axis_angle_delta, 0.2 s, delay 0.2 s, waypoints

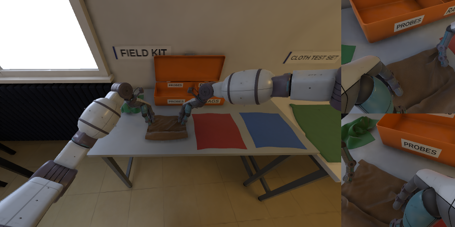R 703 -72 871, -54 37 -76, 84 21 -50, 24, tips 21 37 153, 30 79 154, 5 84 155. L 697 123 873, -54 -36 -76, -84 21 50, 24, tips 21 -36 153, 30 -79 154, 6 -82 155. Base. Head 0 45. Camera 196 0 1448, 71 0 -71, 0 -100 0

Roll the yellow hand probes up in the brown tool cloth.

right position: 1.6 0.2 0.8; rotation: -0.40 -0.90 0.15 12.4; gripper: 2.8; thumb: 0.0 -0.4 0.0; index: 0.0 0.4 0.0; middle: 0.1 -0.2 -0.1
left position: 1.6 -0.2 0.6; rotation: 0.39 -0.91 -0.13 12.8; gripper: 3.2; thumb: 0.0 0.5 0.0; index: 0.0 -0.5 0.0; middle: 0.0 -0.3 0.0
base: 0.0 0.0 0.0
